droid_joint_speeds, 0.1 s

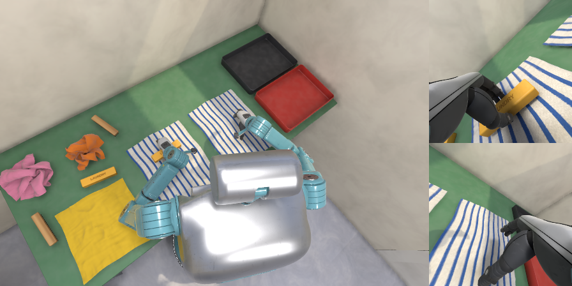R joints 40 28 -39 131 20 -108 50, 449 -149 937, 0 0 -100, 100 0 0, 96, tips 15 -12 123, 21 106 124, 4 106 125. L joints 16 25 -38 129 -14 -103 63, 417 198 841, 8 3 -100, -89 -45 -9, 32, tips 15 -21 124, 21 -68 126, 4 -69 125. Torso joints 297. Base. Camera -17 192 1939, 36 -19 -91, -19 -97 13

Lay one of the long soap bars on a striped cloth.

[0.00, 0.00, 0.00, 0.00, 0.00, 0.00, 0.00, 0.00, 0.000, 0.000, 0.000, 0.000, 0.000, 0.000, 0.000, 0.000, 0.000, -0.04, -0.02, -0.03, -0.12, -0.05, 0.13, 0.05, 0.82, 0.000, 0.000, 0.000, 0.000, 0.000, 0.000, 0.000, 0.000, 0.000, 0.000, 0.000, 0.000, 0.00]
